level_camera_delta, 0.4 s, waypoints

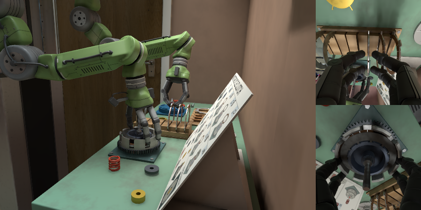R -38 248 674, 16 99 5, -49 3 87, 105, tips 18 -61 146, 18 61 146, -18 59 147, -18 -58 147. L 66 191 843, -14 92 -35, 96 4 -28, 12, tips 18 14 146, 18 -14 147, -18 -14 146, -18 12 146. Base. Camera 306, 1 23 97, 100 -2 0

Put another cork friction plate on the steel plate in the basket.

R500502500500500500498t500501500i500499500m500500500r500501500 L500501500500500500493t500496500i500505500m500504500r500497501 B500500500
